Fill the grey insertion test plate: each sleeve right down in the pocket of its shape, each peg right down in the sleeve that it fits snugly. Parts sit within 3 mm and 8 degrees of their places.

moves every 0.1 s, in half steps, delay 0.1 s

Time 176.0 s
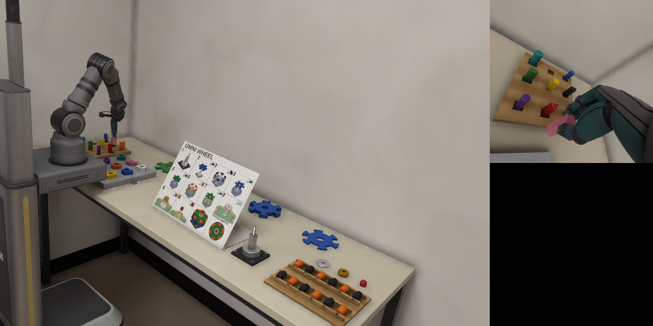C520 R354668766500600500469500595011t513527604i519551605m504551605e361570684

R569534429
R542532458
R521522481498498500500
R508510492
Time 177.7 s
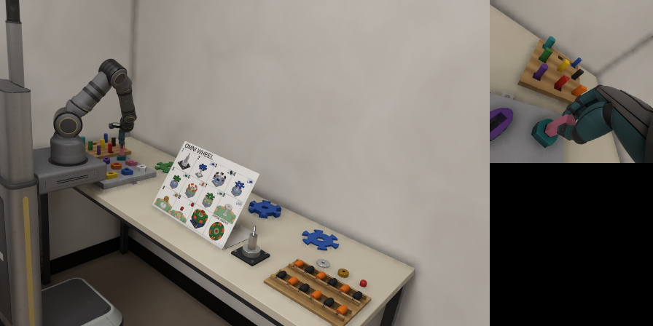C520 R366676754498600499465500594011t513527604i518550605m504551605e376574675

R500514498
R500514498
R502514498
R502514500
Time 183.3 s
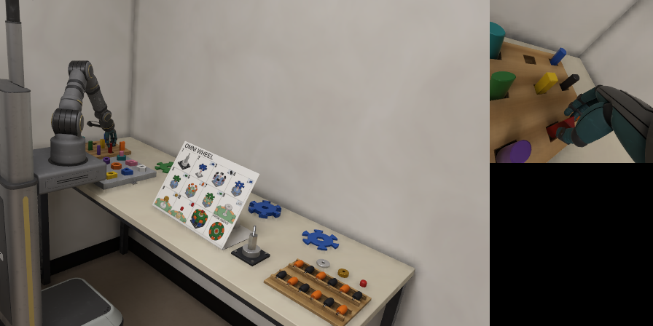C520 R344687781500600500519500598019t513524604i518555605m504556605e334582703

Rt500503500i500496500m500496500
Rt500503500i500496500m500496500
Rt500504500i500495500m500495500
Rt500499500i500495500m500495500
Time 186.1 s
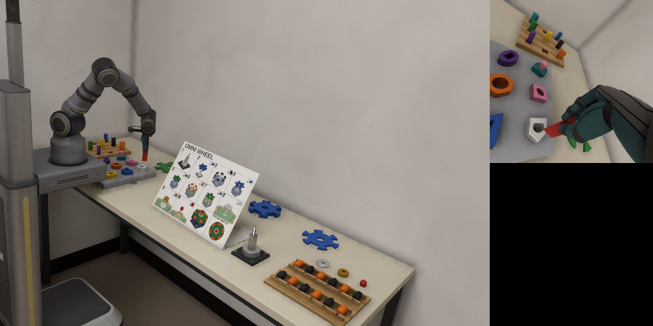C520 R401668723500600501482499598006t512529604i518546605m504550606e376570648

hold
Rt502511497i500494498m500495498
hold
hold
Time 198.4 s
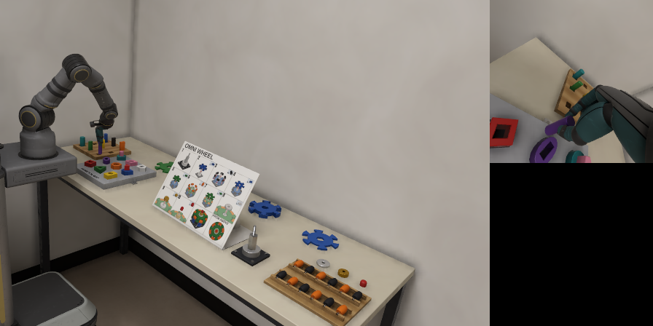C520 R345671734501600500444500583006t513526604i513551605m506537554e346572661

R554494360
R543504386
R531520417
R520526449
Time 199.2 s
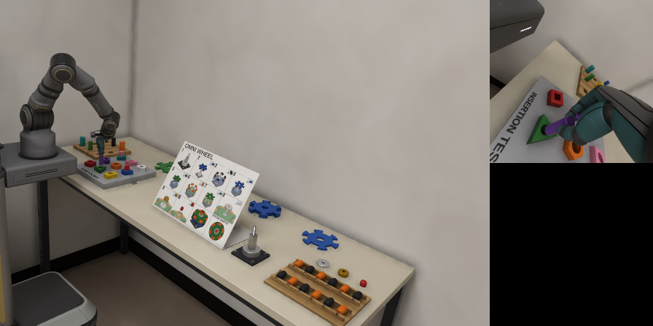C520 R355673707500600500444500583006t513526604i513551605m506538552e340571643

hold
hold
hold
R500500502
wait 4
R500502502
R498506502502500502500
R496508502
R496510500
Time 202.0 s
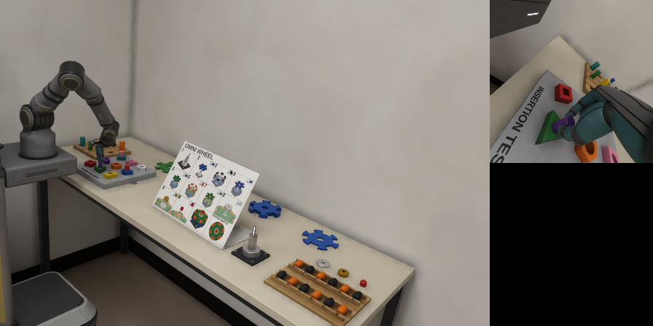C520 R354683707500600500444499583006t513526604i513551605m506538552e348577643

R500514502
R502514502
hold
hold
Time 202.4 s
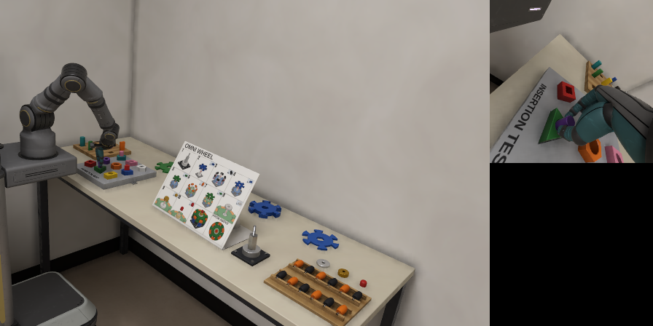C520 R354686708499600500444499583006t513526604i513551605m506538552e350579643

hold
Rt501511497i502489496
R500500500t500504499i500496499
Rt500499500i500501500
R500498500t500499500
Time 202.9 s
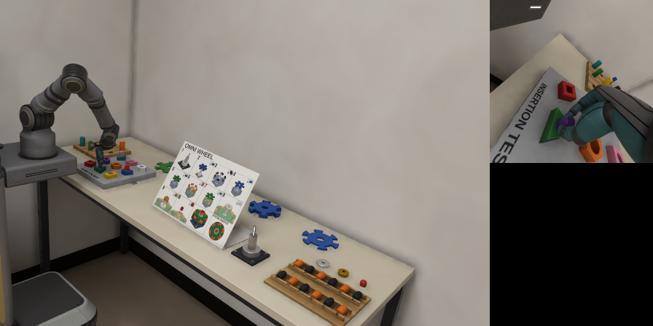C520 R354686708500600500444499583007t513525604i513551605m506538552e350579643

Rt500498500i500502500
R502492502t500498500i500502500
R500474504t500494500i500507500m500500501
R498452508t500498500i500504500m500500502
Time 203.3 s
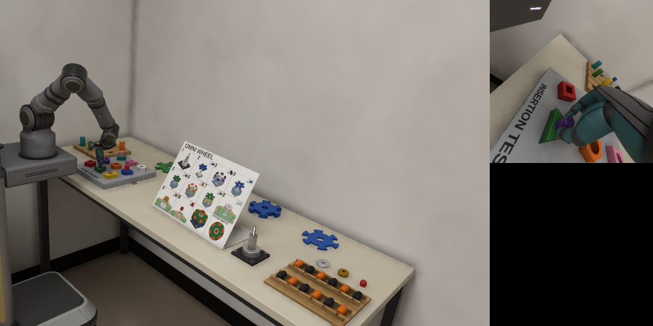C520 R354685708500600500444499583011t512523604i513553605m506538552e350578643

R487444521t500493500i500508500m500499506
R474448541t500489500i500511500m500498506
R455462574i499512500m500499506
R438470602i500508500m500500504
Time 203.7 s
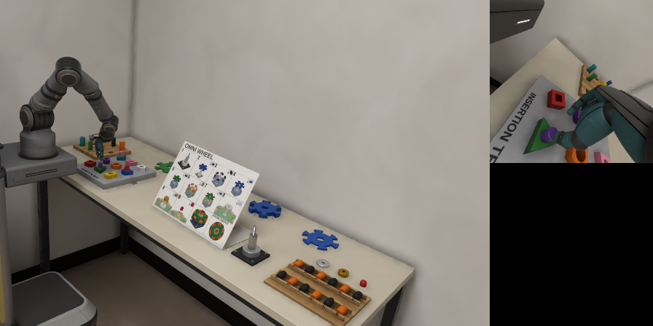C520 R351676713500600500444500583027t512512604i513566605m506536559e344573646

R423476625m500500503
R414478637500500500500
R410482642
R410484644
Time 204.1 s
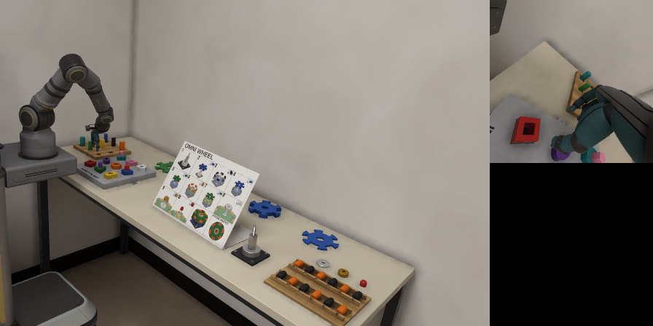C520 R340673731500600500444500583031t512509604i513570605m506536562e345572655

R410488646
R410492646
R410496646
R410502646
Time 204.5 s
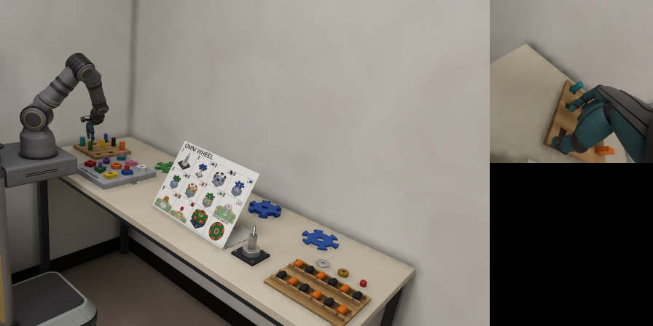C520 R326671755500600499443500582031t512509604i513570605m506536562e344572674

R410506646
R410510642
R417516635
R425520619
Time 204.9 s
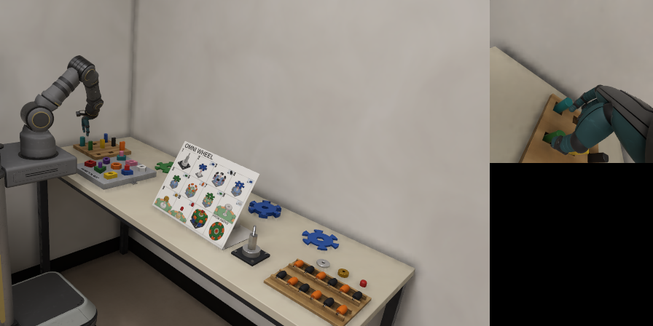C520 R312672778499600499443500582031t512509604i513570605m506536562e338578694

R444530592500502498500
R463536563
R483530533
hold
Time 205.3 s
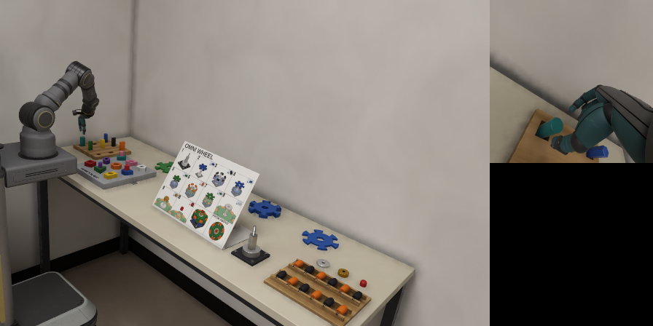C520 R303677793500600499444501583031t512509604i513570605m506536562e330586708

hold
R502502498502500500500
hold
hold
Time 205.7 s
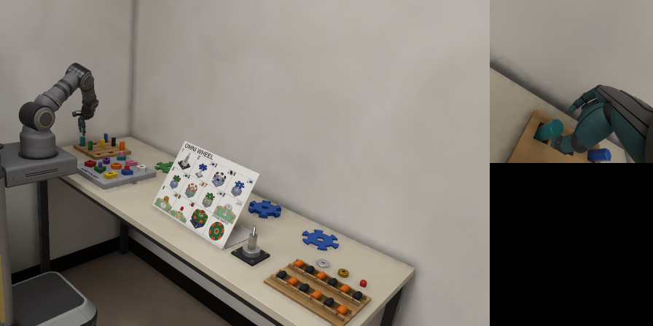C520 R302678794500600499444501583031t512509604i513570605m506536562e329588710

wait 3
R502498498
hold
hold
R502516498t500505500i500495500
R504534498t500506500
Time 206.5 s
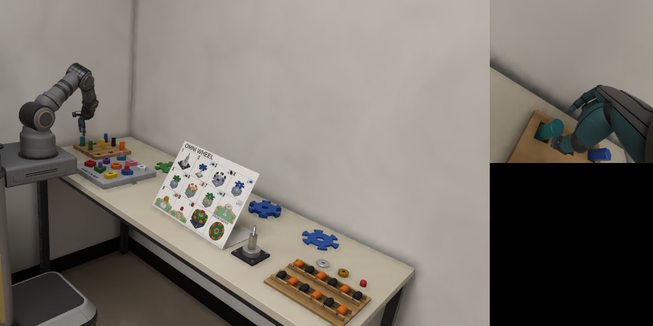C520 R302679794500600500444500583030t512510604i513569605m506536562e329588710

R504546498t500503500i500498500
R504542498t500502500i500498500
R502530498t501508499i501492499m500500499
Rt500502500i500497500m500500501
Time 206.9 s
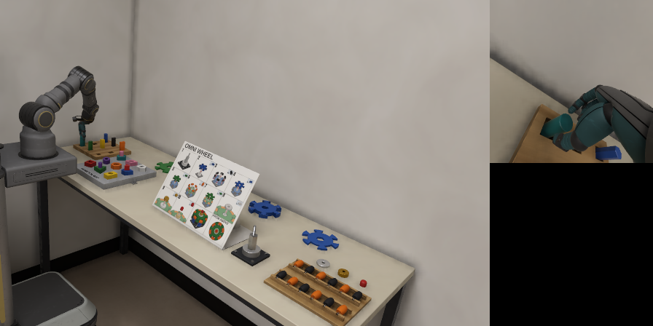C520 R303685794500600500444500583025t513514604i513565605m506536562e331591712

Rt500508499i500492499m500500499
Rt499497501i499504501m500500501
Rt500496501
hold
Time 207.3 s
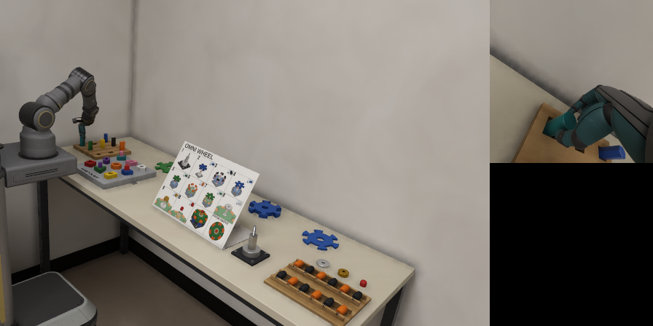C520 R303687794500600500444500583018t512518604i513561605m506536562e331592712

Rt500505500i500495500
hold
Ri500494500
Rt500505500i500494500
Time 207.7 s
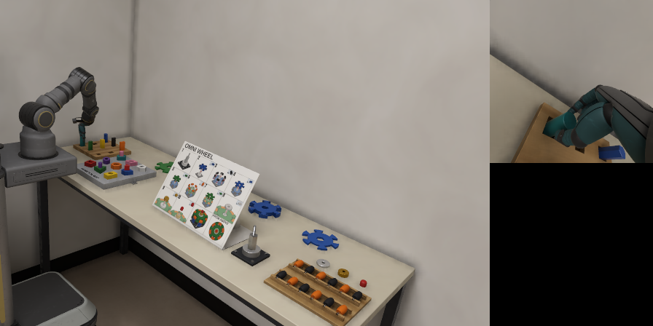C520 R303687794500600500444500583015t512520605i513559606m506536562e331592712

Rt500505500i500494500
Rt500502499i500496499
Rt501508498i502491497m500500498
Rt501514496i502485495m500500497
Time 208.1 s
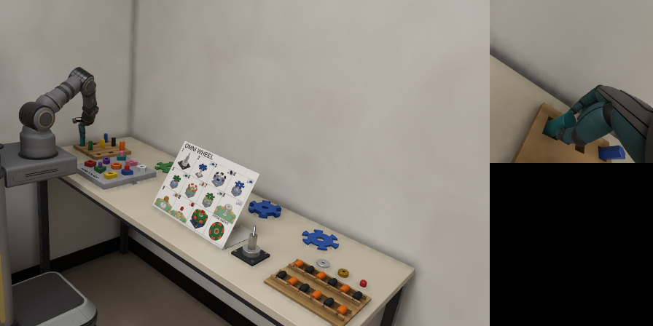C520 R303687794500600500444500583013t512521605i513556605m506536562e331592712

R502486496t502517495i503484495
R506464494t502517495m500500497
R519434481500502500500m500500497
R536410463
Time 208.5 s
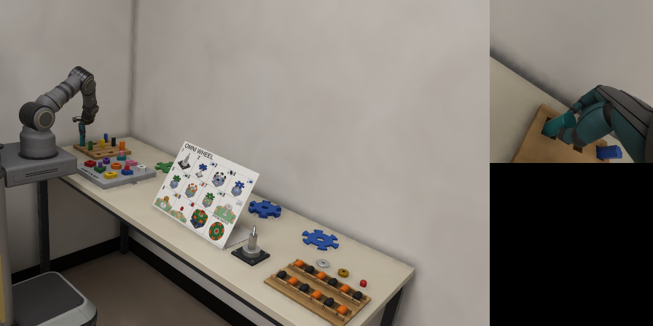C520 R303682793500600500444500583011t513522604i514556605m506536558e331590710

R554404444500504500500i501484495m500500497
R565414433500506500500e515426419
R577438421500508500500
R590466408500510500500m500500498
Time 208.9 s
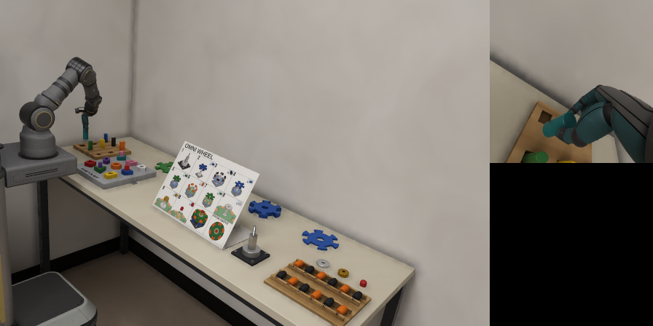C520 R311669785500600500446500584011t513522604i513556605m506536556e333580701

R602486394498510500500
R613500384498512500500
R617504379498514500500m500501499
R617506379500514502500
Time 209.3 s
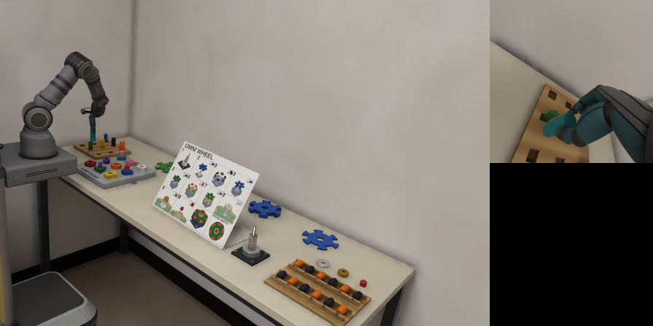C520 R327667768500600500452500588011t513522604i512556605m506536554e338573686

R617506377500516502500
R617508379498514502500
R617508379498514500500
R617508379498514500500e501494424
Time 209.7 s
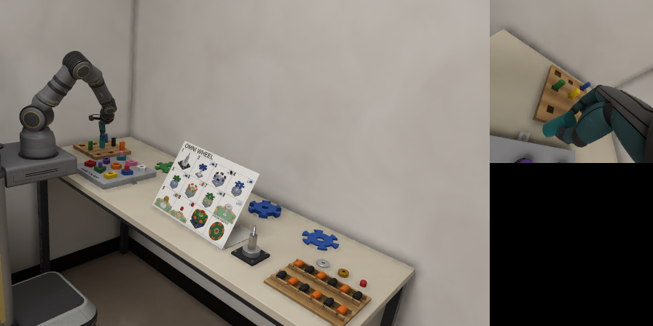C520 R347668746500600500460500592012t513522604i512556605m506537553e343570666

R613508384500512500500
R602508392500510500500
R584516413500508500500
R561526436
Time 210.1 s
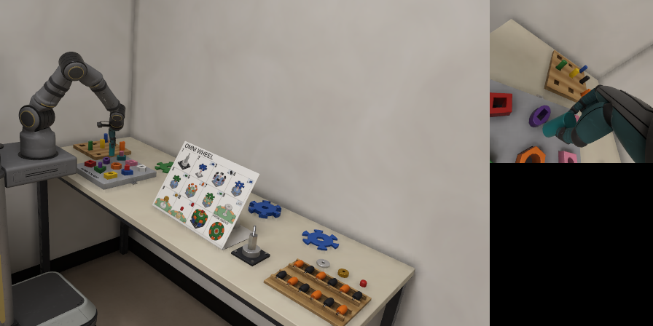C520 R362669730500600501465499594012t513522604i512556605m506537553e343570658

R538528463
R519520481
hold
hold
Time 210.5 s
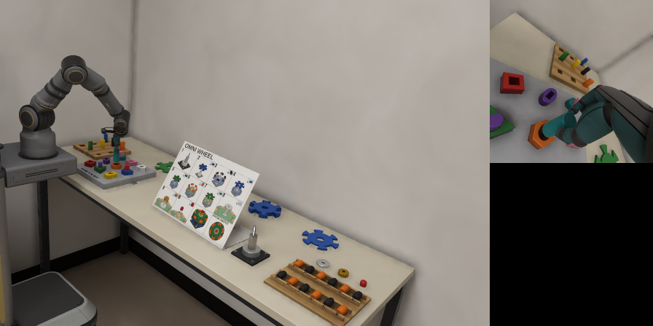C520 R368673723500600501467499594012t513522604i512556605m506537553e346573653

R500500500498500500500
hold
hold
hold
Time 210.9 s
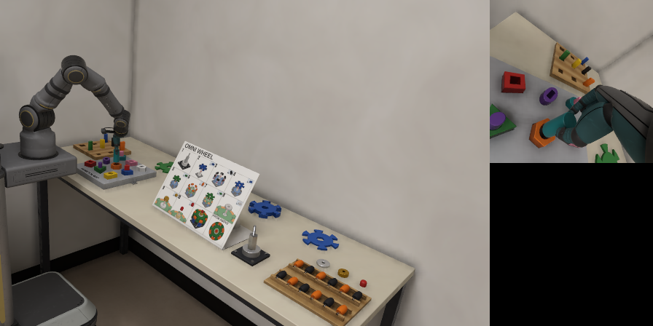C520 R368673723500600500467500594012t513522604i512556605m506537553e346573654

hold
hold
R502500502
Rt500516495m500501499
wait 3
R500502500
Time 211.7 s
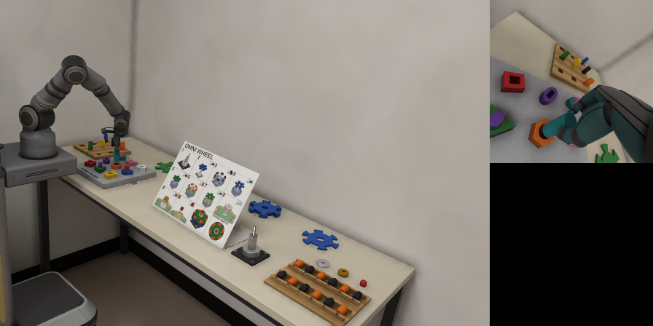C520 R368673723500600500467500594012t512522604i512556605m506538552e346573654

R500504500
R500508502
R500508502
R500510502
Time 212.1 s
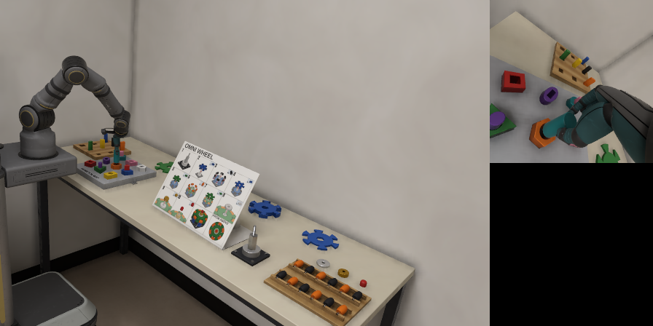C520 R368674723500600500467500594012t512522604i512556605m506538552e347573654

R502512500
R500514500
R502514500
R500514500
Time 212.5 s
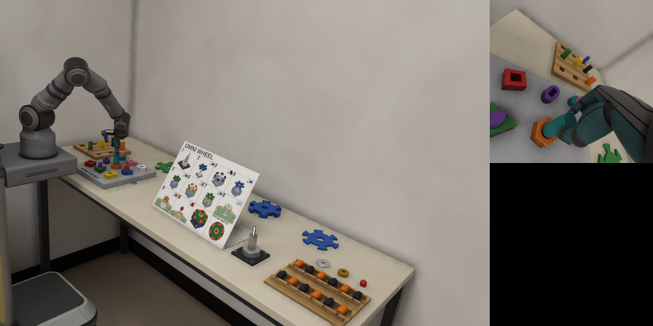C520 R368677723500600500467500594012t512522604i512556605m506538552e349575654

R500514500
R500514500500502498500
R500516500
R500516500
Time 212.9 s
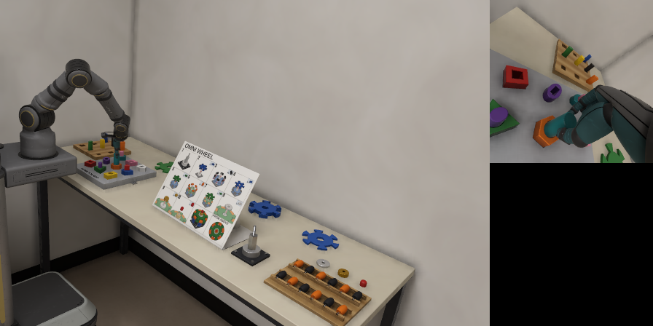C520 R368679723500600500467501595012t512522604i512556605m506538552e350576654

R502516500500500500500
R502514500
R502514500
R500514502
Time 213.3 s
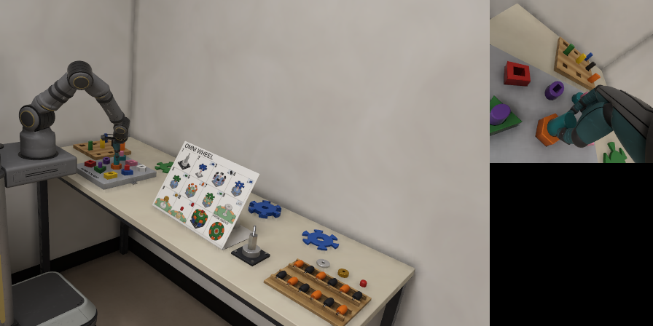C520 R368682723500600500467501595012t512522604i512556605m506538552e352578654

R500514502
R500514502
R500514500
R500516500
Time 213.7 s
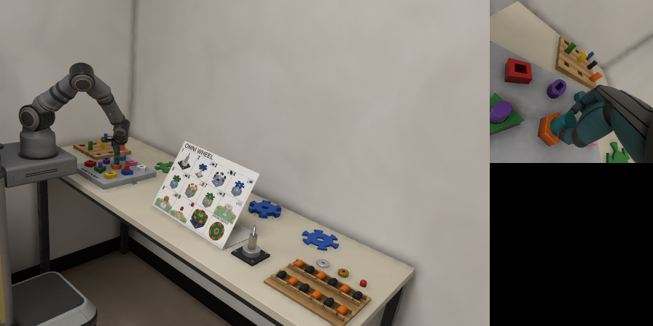C520 R368684724500600500467501595012t512522604i512556605m506538552e353579654

R500516500
R502512500
hold
hold
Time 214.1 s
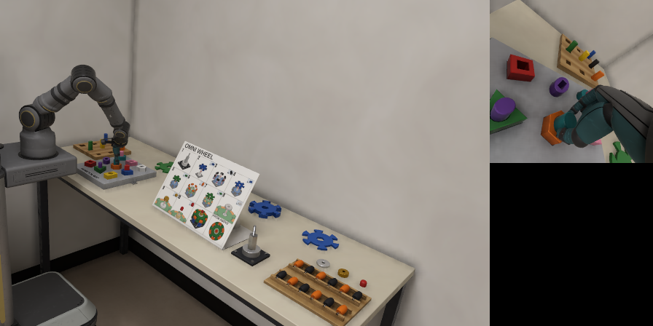C520 R368686723500600500467500595012t512522604i512556605m506538552e355580654

hold
Rt501508498i501492498
R500500502t499500500i500499500
Rt500499500i500501500
R500498500t500499500i500502500
Rt500499500i500502500
R502494500t500498500i500503500
R500476502t500492500i500508500m500499504
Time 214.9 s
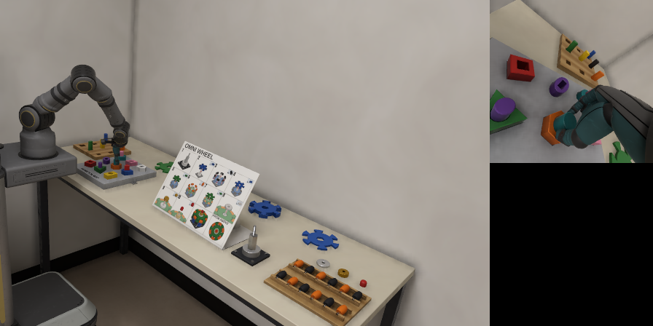C520 R368686723500600500467501595016t512520604i512558605m506538552e355580654

R498456506t500497500i500502500
R489446518500498500500t501495500i501505500m500500505
R478448537500494500500m500500505
R461460566500488500500i500503500m499500505
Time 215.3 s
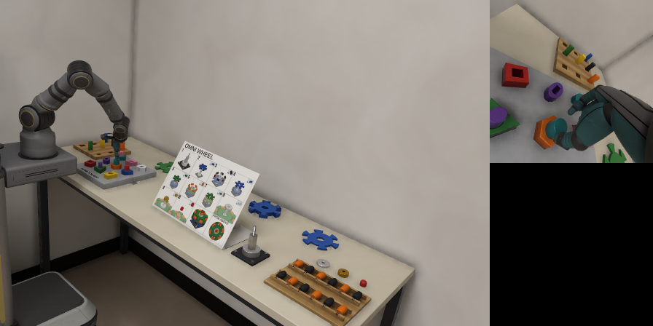C520 R367679725501600500467501594024t512515604i513564605m506537557e351577654

R446470596500482502500
R433476617500476502500m500499503
R427480631500472502500
R420482637500468500500
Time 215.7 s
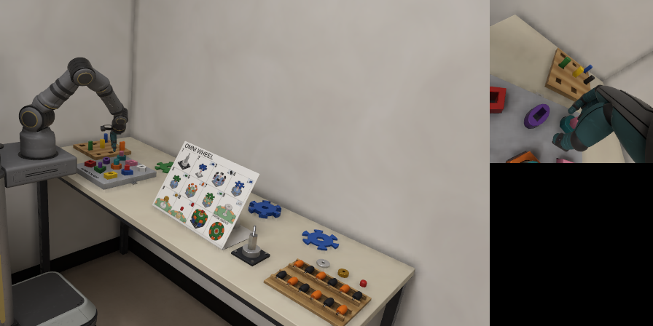C520 R359674740500600499458501591026t513513604i513566605m505537562e350575663

R418486639502466500500
R418490639502466500500
R418496639502466500500
R418500639502466500500
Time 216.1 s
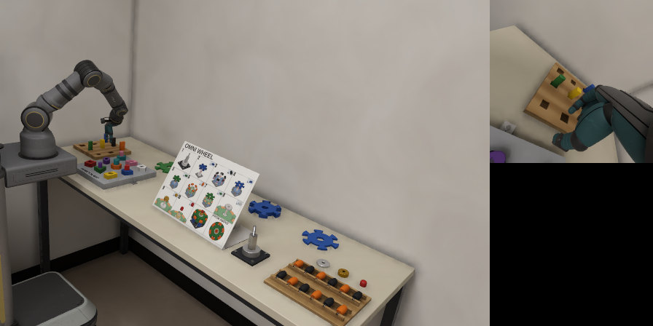C520 R347672763500600499441500581026t513513604i512566605m506536562e350579679

R418506637502468500500
R427512627502474500500
R435518611502480500500
R453526584502486500500
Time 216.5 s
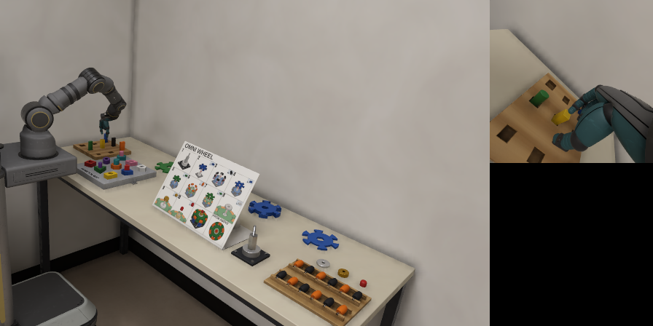C520 R333674787500600499427500569026t513513604i512566605m506536562e346592701

R468532555
R485528527502496500500
hold
hold
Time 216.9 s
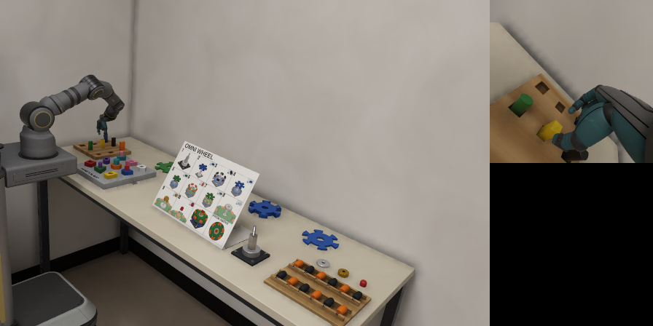C520 R329678794500600500425500566026t513513604i512566605m506536562e344598708

R502500500
R502498500500500500500
hold
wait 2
R500500498
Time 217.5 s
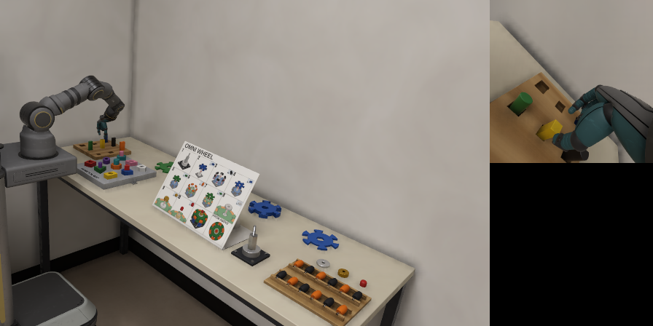C520 R329678794500600500425500566026t513513604i512566605m506536562e344599708

R500502498t500503500i500497500
R502518498500498500500t500505500i500495500
R504534498i500495500
R504546498500496500500
R502546498t500508499i501492499m500500498
